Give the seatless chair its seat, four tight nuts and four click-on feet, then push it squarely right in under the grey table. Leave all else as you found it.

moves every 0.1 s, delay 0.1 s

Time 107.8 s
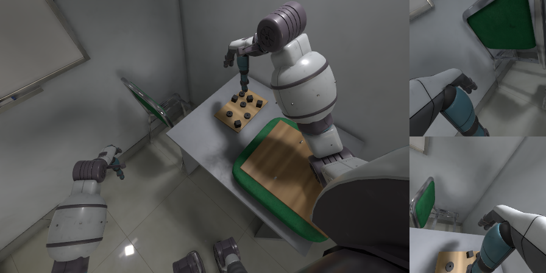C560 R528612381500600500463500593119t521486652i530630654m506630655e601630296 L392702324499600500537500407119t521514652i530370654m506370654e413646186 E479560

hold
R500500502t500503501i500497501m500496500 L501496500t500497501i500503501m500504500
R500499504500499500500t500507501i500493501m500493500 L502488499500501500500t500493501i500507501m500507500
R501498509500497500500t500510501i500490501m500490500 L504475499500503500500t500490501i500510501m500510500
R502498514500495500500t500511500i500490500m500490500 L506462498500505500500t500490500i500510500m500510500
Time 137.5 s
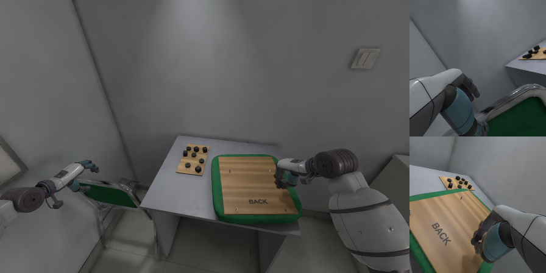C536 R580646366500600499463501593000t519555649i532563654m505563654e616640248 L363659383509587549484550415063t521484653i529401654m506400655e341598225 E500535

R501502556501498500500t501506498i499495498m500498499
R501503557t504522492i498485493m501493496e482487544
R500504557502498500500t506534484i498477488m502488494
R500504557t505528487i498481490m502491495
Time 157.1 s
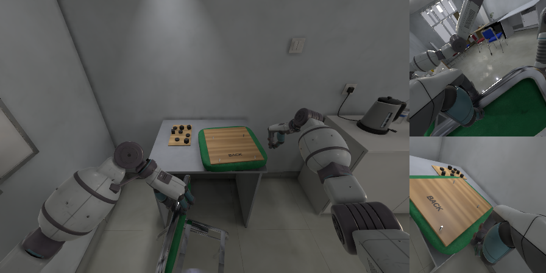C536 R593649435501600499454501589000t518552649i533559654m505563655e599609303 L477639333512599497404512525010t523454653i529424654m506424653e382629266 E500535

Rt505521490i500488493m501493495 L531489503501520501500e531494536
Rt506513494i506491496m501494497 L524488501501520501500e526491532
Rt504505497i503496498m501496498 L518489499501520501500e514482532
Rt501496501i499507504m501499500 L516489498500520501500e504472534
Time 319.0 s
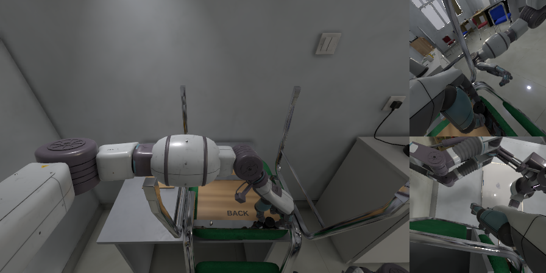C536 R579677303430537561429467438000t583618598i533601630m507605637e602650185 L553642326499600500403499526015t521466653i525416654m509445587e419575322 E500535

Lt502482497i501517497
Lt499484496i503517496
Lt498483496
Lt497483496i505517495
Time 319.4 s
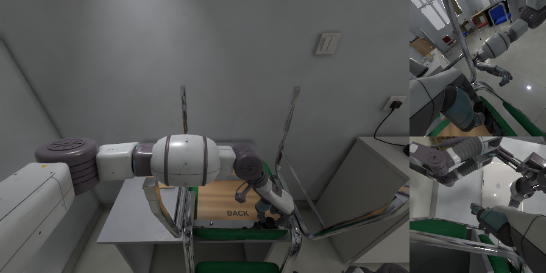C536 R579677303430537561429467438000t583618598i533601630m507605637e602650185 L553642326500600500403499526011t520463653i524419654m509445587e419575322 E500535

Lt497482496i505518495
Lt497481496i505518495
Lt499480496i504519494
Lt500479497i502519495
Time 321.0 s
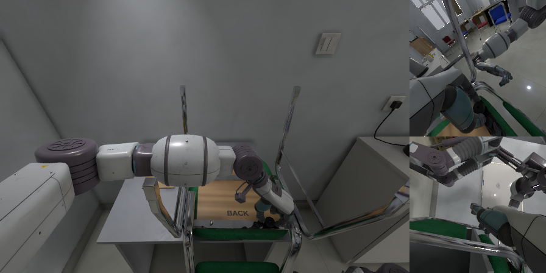C536 R579677303430537561429467438000t583618598i533601630m507605637e602650185 L553642326499600500403499526014t521466653i524417654m509445587e419575322 E500535

Lt498483496i502518496
Li503517496
Lt497483496i504517495
Lt497482496i505518495
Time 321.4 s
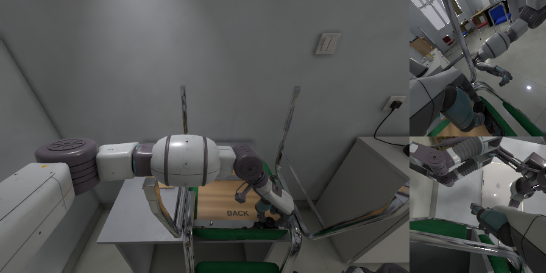C536 R579677303430537561429467438000t583618598i533601630m507605637e602650185 L553642326500600500403500526011t520464653i524419654m509445587e419575322 E500535

Lt497481496i505518495
Lt498479496i505519495
Lt499478496i503520494
Li501520494
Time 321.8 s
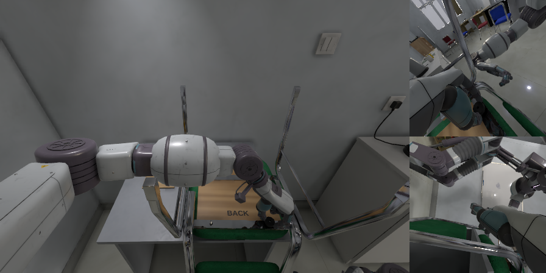C536 R579677303430537561429467438000t583618598i533601630m507605637e602650185 L553642326500600500403499526008t512461653i534421655m509445587e419575322 E500535

Lt503479497i498520495
Lt496496500i503504500
Lt495499500i503501500
Lt496500500i504499499
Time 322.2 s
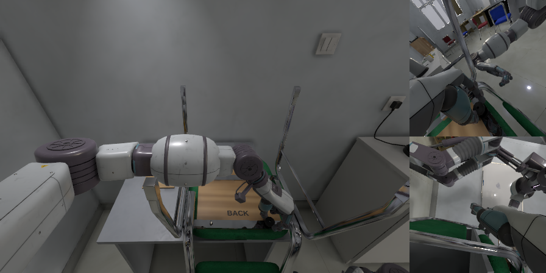C536 R579677303430537561429467438000t583618598i533601630m507605637e602650186 L553642326500600500403499526002t504458653i540425655m509445587e419575322 E500535

Lt500503500i500496499
Lt508507500i493492500
Lt515510500i486491500
Lt517508500i484493500
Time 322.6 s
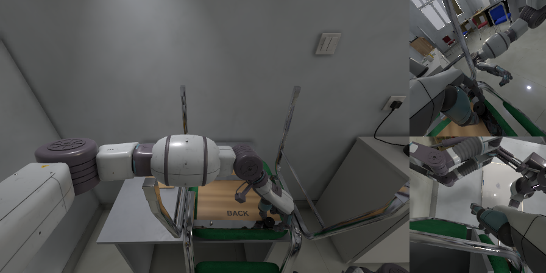C536 R579677303430537561429467438000t583618598i533601630m507605637e602650185 L553642326499600500403499526007t505460653i540421654m509445587e419575322 E500535

Lt512502499i489500499
Lt506492498i495509498
Lt503484497i500516497
Lt503482496i502518496
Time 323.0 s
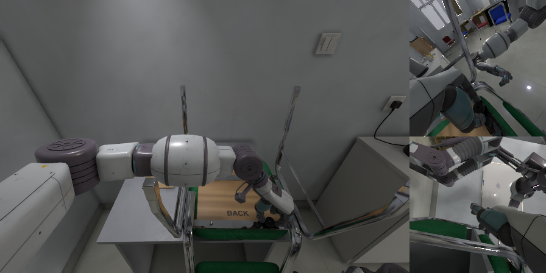C536 R579677303430537561429467438000t583618598i533601630m507605637e602650185 L553642326500600500403499526013t521465653i523418654m509445587e419575322 E500535

Lt498482496i503518496
Li504518495
Lt497481495i505518495
Lt497480495i505519494
Lt498479496i505519495
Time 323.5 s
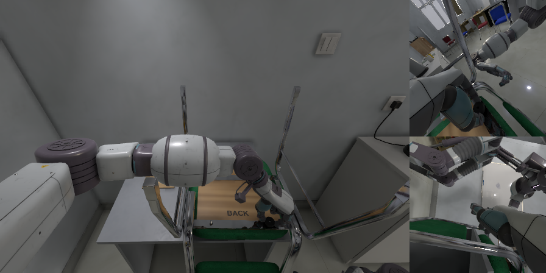C536 R579677303430537561429467438000t583618598i533601630m507605637e602650185 L553642326500600500403500526012t517464653i526419655m509445587e419575322 E500535

Lt500479497i503520495
Lt502479497i502519495
Lt504480497i500519495
Lt506481497i498518494
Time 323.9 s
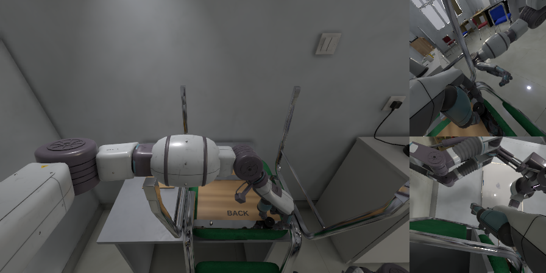C536 R579677303430537561429467438000t583618598i533601630m507605637e602650186 L553642326500600500403500526005t508459653i535423655m509445587e419575322 E500535

Lt497499500i503501499
Lt496503500i504498500
Lt498504500i502496500
Lt504507500i496493500
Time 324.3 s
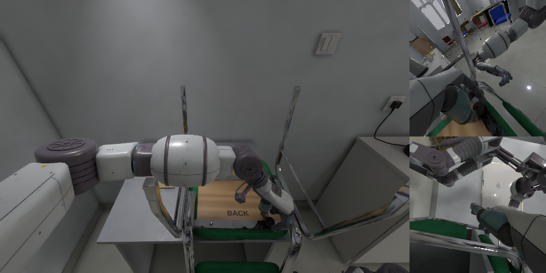C536 R579677303430537561429467438000t583618598i533601630m507605637e602650185 L553642326500600500403499526000t503456653i541426654m509445587e419575322 E500535

Lt512510500i488491500
Lt517509500i484492500
Lt514505500i487496500
Lt508496499i493505499
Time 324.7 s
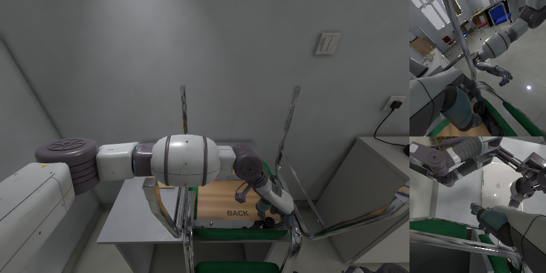C536 R579677303430537561429467438000t583618598i533601630m507605637e602650185 L553642326499600500403499526014t514466653i531417654m509445587e419575322 E500535

Lt504487497i498513497
Lt502482496i501517496
Lt499483496i503517496
Lt498484496
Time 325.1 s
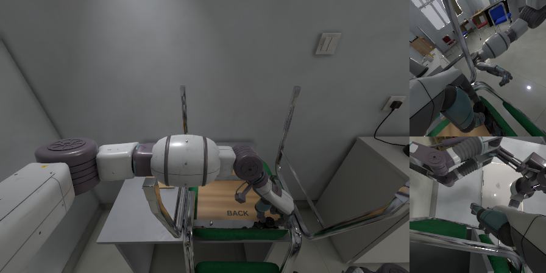C536 R579677303430537561429467438000t583618598i533601630m507605637e602650185 L553642326499600500403499526011t521464652i523419654m509445587e419575322 E500535

Lt497483496i504517495
Lt498482496i505517495
Lt498481496i506518495
Lt499480496i505519495
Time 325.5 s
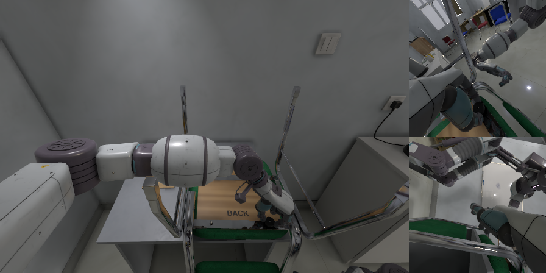C536 R579677303430537561429467438000t583618598i533601630m507605637e602650185 L553642326500600500403499526009t515462653i529420654m509445587e419575322 E500535

Lt500479497
Lt502480497i500519494
Lt504480497i498519494
Lt496497500i503503500
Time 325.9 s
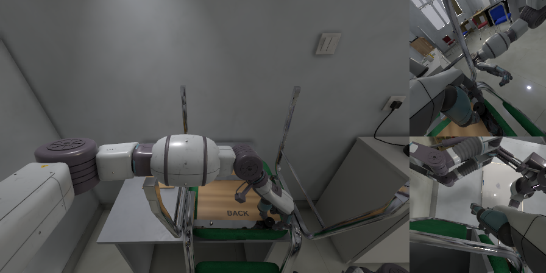C536 R579677303430537561429467438000t583618598i533601630m507605637e602650186 L553642326499600500403499526002t507457653i538425654m509445587e419575322 E500535

Lt495501500i504500500
Lt496502500i503498500
Lt501505500i499495500
Lt509509500i491492500
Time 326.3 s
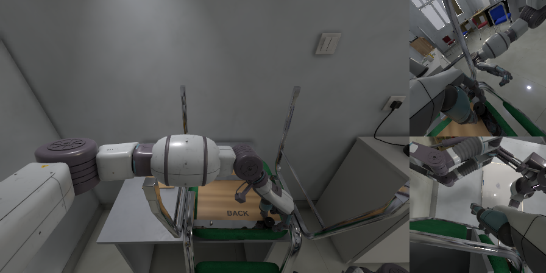C536 R579677303430537561429467438000t583618598i533601630m507605637e602650185 L553642326499600500403499526003t502458653i542425654m509445587e419575322 E500535

Lt516510500i485491500
Lt516507500i485494500
Lt511500499i491501499
Lt506490498i497510498
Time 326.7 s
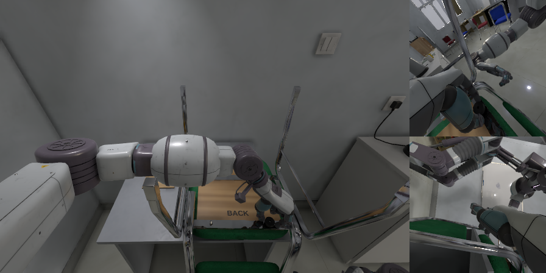C536 R579677303430537561429467438000t583618598i533601630m507605637e602650185 L553642326499600500403499526016t517467653i528415654m509445587e419575322 E500535

Lt503483496i501517496
Lt498483496i502518496
hold
Lt498483496i504517495
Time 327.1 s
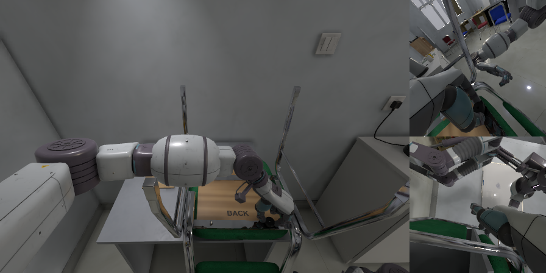C536 R579677303430537561429467438000t583618598i533601630m507605637e602650185 L553642326500600500403499526011t520464653i524419654m509445587e419575322 E500535

Lt498482496i505517495
Lt497481496i505518495
Lt497480496i504519495
Lt498479496i503519494
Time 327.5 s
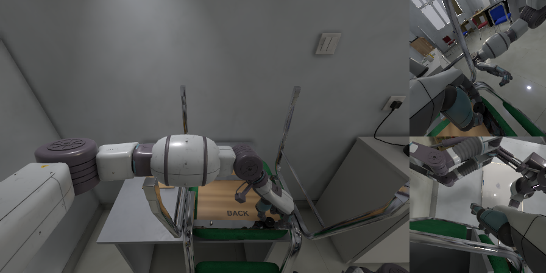C536 R579677303430537561429467438000t583618598i533601630m507605637e602650185 L553642326500600500403500526010t515462653i530420655m509445587e419575322 E500535

Lt501478497i502520495
Lt503479497i500520494
Lt496495500i503505500
Lt496499499i503501499
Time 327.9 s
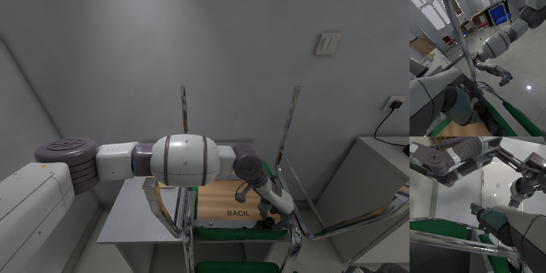C536 R579677303430537561429467438000t583618598i533601630m507605637e602650185 L553642326500600500403499526001t506457653i540426655m509445587e419575322 E500535

Lt496501499i503499499
Lt499503499i500497499
Lt506507500i494493500
Lt513509500i487491500
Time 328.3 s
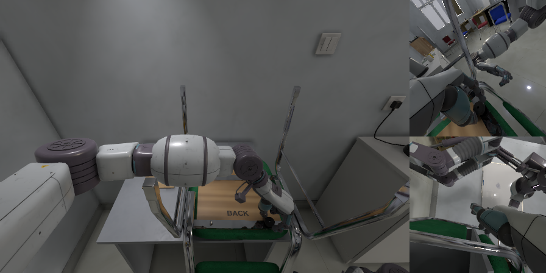C536 R579677303430537561429467438000t583618598i533601630m507605637e602650185 L553642326499600500403499526003t502458652i542425654m509445587e419575322 E500535

L500500500t517508500i484493500
Lt513503500i488498500
Lt507494499i494507499
Lt503485497i499515497
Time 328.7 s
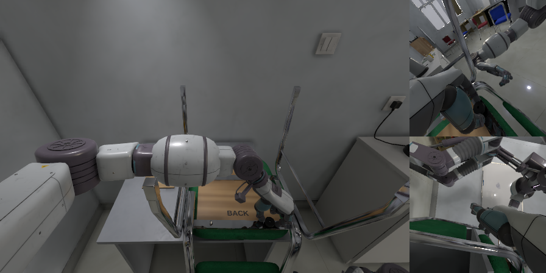C536 R579677303430537561429467438000t583618598i533601630m507605637e602650185 L553642326499600500403499526016t520467653i524416654m509445587e419575322 E500535

Lt503482496i502518496
Lt499483496i503518495
Lt498483496i504518495
Lt497482496i505518495
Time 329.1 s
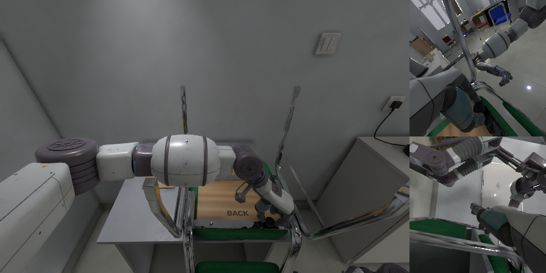C536 R579677303430537561429467438000t583618598i533601630m507605637e602650185 L553642326500600500403499526012t521464653i523418654m509445587e419575322 E500535

Lt497481496i505519495
Lt497480496i505519495
Lt499479496i504520494
Lt501478496i503520494
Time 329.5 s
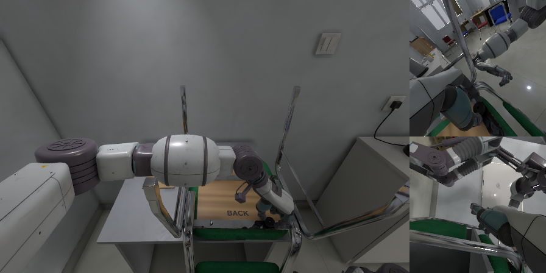C536 R579677303430537561429467438000t583618598i533601630m507605637e602650185 L553642326500600500403499526010t513463653i530420655m509445587e419575322 E500535

Lt503479497i500520494
hold
Lt498499501i503502500
Lt496502501i504499500
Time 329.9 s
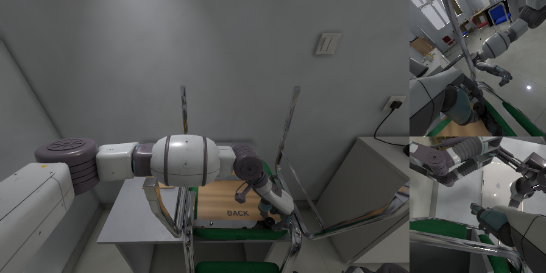C536 R579677303430537561429467438000t583618598i533601630m507605637e602650185 L553642326499600500403499526000t505455652i538426654m509445587e419575322 E500535

Lt497503500i503498500
Lt503506500i498494500
Lt511509500i490491500
Lt517510500i484491500
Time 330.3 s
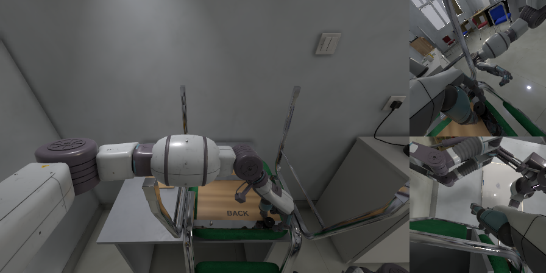C536 R579677303430537561429467438000t583618598i533601630m507605637e602650185 L553642326499600500403499526006t504460653i540422654m509445587e419575322 E500535

Lt515506500i485496500
Lt510498499i492503499
Lt505488497i498512497
Lt502483496i501517496
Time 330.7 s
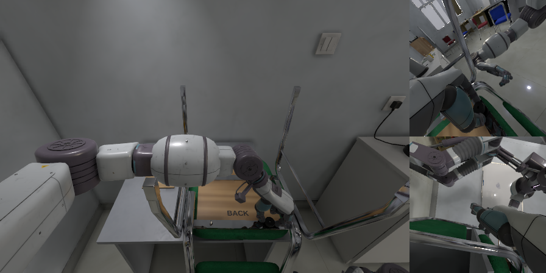C536 R579677303430537561429467438000t583618598i533601630m507605637e602650185 L553642326499600500403499526014t521465653i524417654m509445587e419575322 E500535

Lt498483496i502517496
Li503517496
Lt497483496i504517496
Lt498482496i505517495
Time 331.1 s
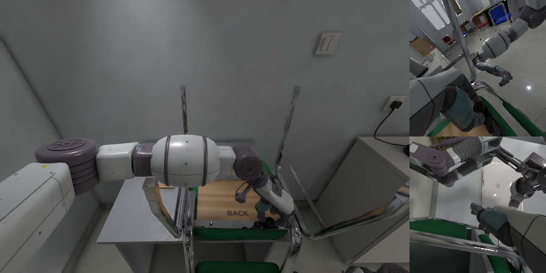C536 R579677303430537561429467438000t583618598i533601630m507605637e602650185 L553642326500600500403499526011t519464653i524420654m509445587e419575322 E500535

Lt498481496i506518495
Lt498480496i505518495
Lt499479497i503519495
Lt502479497i501519495
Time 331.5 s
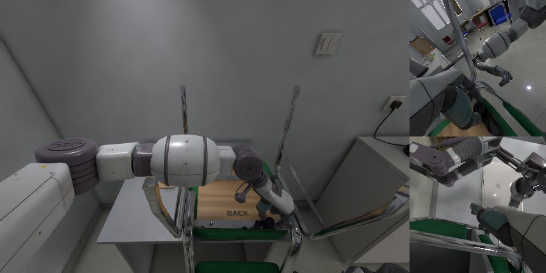C536 R579677303430537561429467438000t583618598i533601630m507605637e602650185 L553642326500600500403500526006t511460653i533422654m509445587e419575322 E500535

Lt504480497i499519495
Lt497497499i503503499
Lt496500500i504500500
Lt496502500i504498499
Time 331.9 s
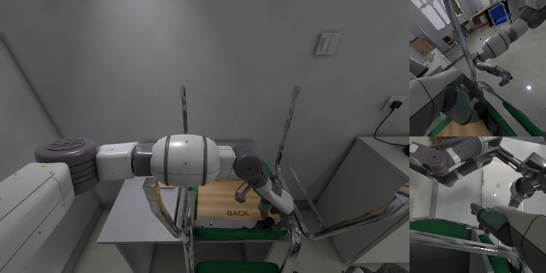C536 R579677303430537561429467438000t583618598i533601630m507605637e602650185 L553642326500600500403499526001t505456653i540426655m509445587e419575322 E500535

Lt500504500i500496500
Lt507508500i493492500
Lt514510500i485491500
Lt516508500i484493500
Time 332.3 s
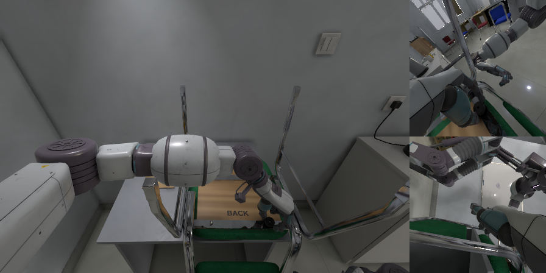C536 R579677303430537561429467438000t583618598i533601630m507605637e602650185 L553642326499600500403499526009t507462653i537420654m509445587e419575322 E500535

Lt512502499i489500499
Lt507492498i496509498
Lt503484497i500516497
Lt502483496i502517496
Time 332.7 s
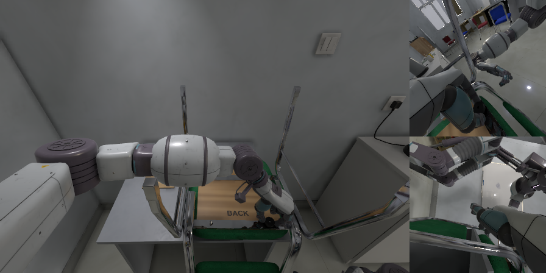C536 R579677303430537561429467438000t583618598i533601630m507605637e602650185 L553642326499600500403499526012t521464652i524418654m509445587e419575322 E500535

Lt498484496i503517496
Lt498483496i504517495
Lt497482496i505517495
Lt497481496i505518495
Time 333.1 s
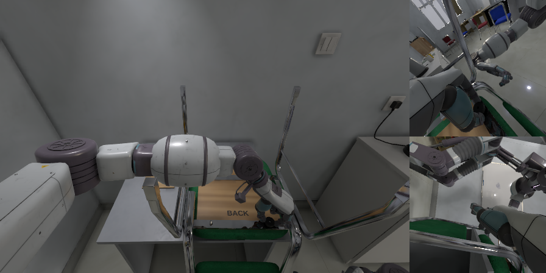C536 R579677303430537561429467438000t583618598i533601630m507605637e602650185 L553642326500600500403499526011t519463653i525419654m509445587e419575322 E500535

Lt497480496i504519495
Lt498480496i503519494
Lt500479497i502520495
Lt502479497
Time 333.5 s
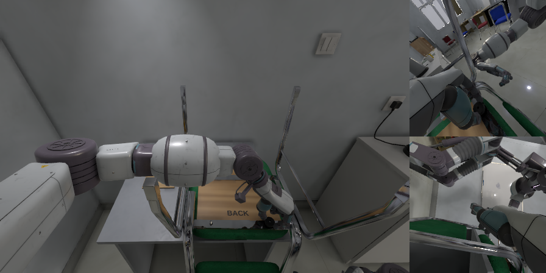C536 R579677303430537561429467438000t583618598i533601630m507605637e602650186 L553642326500600500403499526007t511461653i533422655m509445587e419575322 E500535

Li498519495
Lt496498499i503502499
Lt495501500i504500499
Lt498503500i502497499
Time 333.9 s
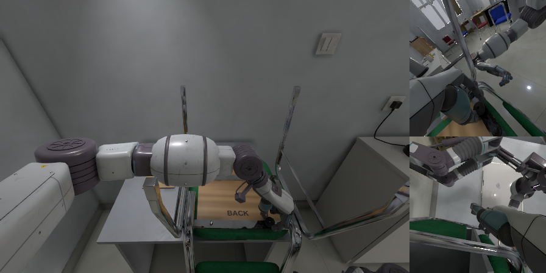C536 R579677303430537561429467438000t583618598i533601630m507605637e602650186 L553642326500600500403499526001t503457653i541426655m509445587e419575322 E500535

Lt504507500i496494500
Lt512509500i488491500
Lt517509500i484492500
Lt514505500i487497500
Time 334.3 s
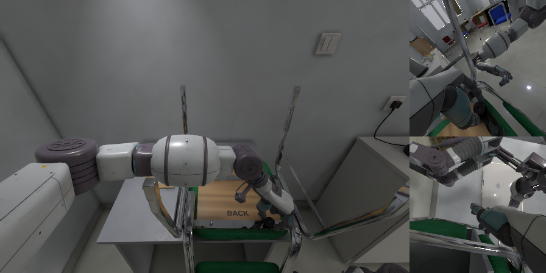C536 R579677303430537561429467438000t583618598i533601630m507605637e602650185 L553642326499600500403499526012t510464653i534418654m509445587e419575322 E500535

Lt508496499i493505499
Lt504487497i499513497
Lt503482496i502518496
Lt499483496i503518496
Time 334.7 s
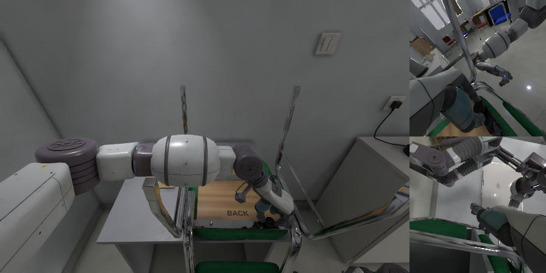C536 R579677303430537561429467438000t583618598i533601630m507605637e602650185 L553642326499600500403499526013t521465653i524418654m509445587e419575322 E500535

L500500500t498483496
Lt498482496i504518495
Lt497481496i505518495
Lt497480496i505519495
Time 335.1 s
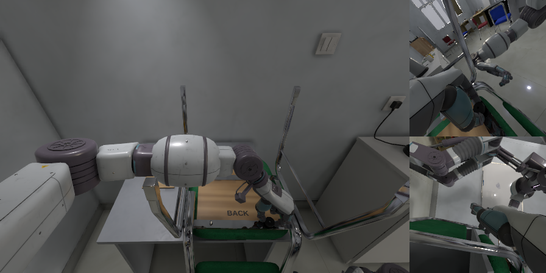C536 R579677303430537561429467438000t583618598i533601630m507605637e602650185 L554642326500600500403500526011t518464653i526419655m509445587e419575322 E500535

Lt498479496i504520494
Lt499478496i502520494
Lt502478496i500520494
Lt505479497i498519494
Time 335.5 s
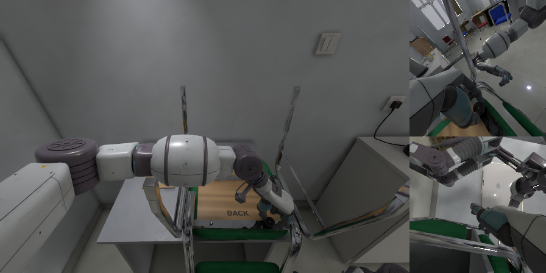C536 R579677303430537561429467438000t583618598i533601630m507605637e602650186 L553642326499600500403499526004t507459653i536423654m509445587e419575322 E500535

Lt498498500i503503500
Lt496501500i504500500
Lt497503500i504498500
Lt502505500i499495499
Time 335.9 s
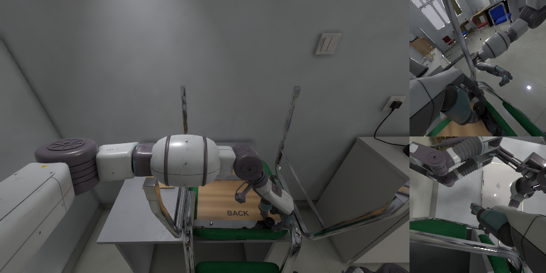C536 R579677303430537561429467438000t583618598i533601630m507605637e602650185 L553642326499600500403499526001t502457653i541425654m509445587e419575322 E500535

Lt509509500i491492499
Lt516510500i485491500
Lt516507500i485494500
Lt511500500i491501500
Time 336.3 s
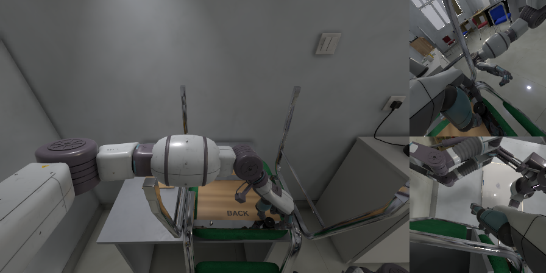C536 R579677303430537561429467438000t583618598i533601630m507605637e602650185 L553642326499600500403499526015t514466653i530416654m509445587e419575322 E500535

Lt506490498i497510498
Lt503483497i501517497
Lt498483496i502517496
Lt498483496
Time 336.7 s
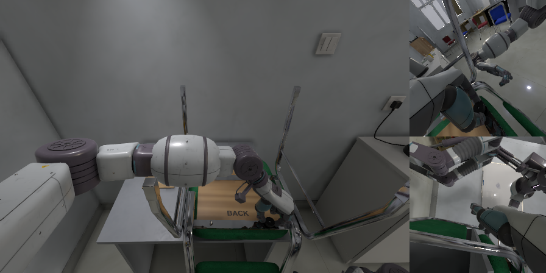C536 R579677303430537561429467438000t583618598i533601630m507605637e602650185 L553642326500600500403499526012t522464653i524419654m509445587e419575322 E500535

Lt497483495i503517495
Lt498482496i504517495
Lt498481496i505518495
Lt498480496i505518495
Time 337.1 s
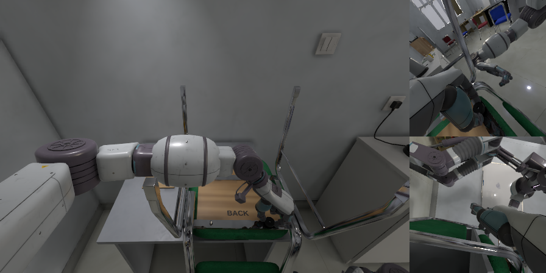C536 R579677303430537561429467438000t583618598i533601630m507605637e602650185 L553642326500600500403500526010t516463653i527420654m509445587e419575322 E500535

Lt499479496i504519495
Lt501479497i502519495
Lt503480497i500518495
Lt497496500i504503500
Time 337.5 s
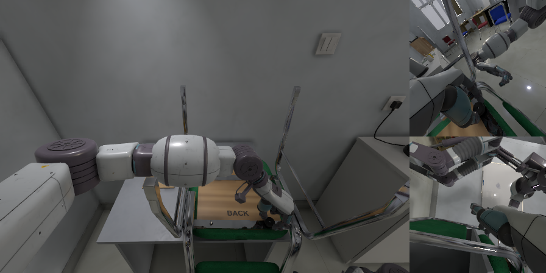C536 R579677303430537561429467438000t583618598i533601630m507605637e602650186 L553642326500600500403499526002t507458653i537425654m509445587e419575322 E500535

Lt496499500i504500500
Lt495501500i504499500
Lt499503500i501497500
Lt506508500i495493500
